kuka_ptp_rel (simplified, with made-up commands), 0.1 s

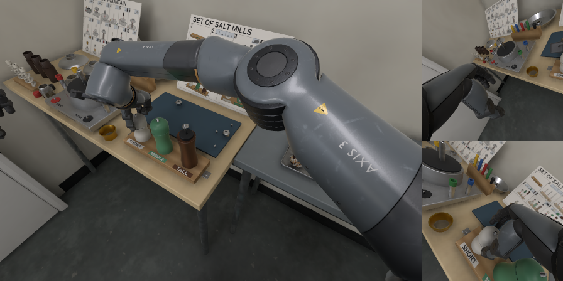R joints 107 0 -98 44 -98 63 -96, 598 234 964, 2 10 -100, 99 -15 1, 60, tips 17 8 124, 27 85 125, 6 85 125, -13 40 66. L joints 86 130 -80 119 -92 63 -140, 439 445 1106, 0 1 -100, -88 -47 -1, 60, tips 16 -8 124, 27 -85 125, 6 -85 125, -13 -40 66. Torso joints 640. Base. Head 0 49. Camera 128 0 1392, 66 0 -75, 0 -100 0

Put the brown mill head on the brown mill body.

R: PTP_REL {A1 0.76, A2 0.63, A3 0.50, A4 0.48, A5 0.40, A6 0.60, A7 -0.35}
R: GRIP(60.4)
L: PTP_REL {A1 0.01, A2 0.05, A3 0.01, A4 0.06, A5 0.00, A6 0.01, A7 0.01}
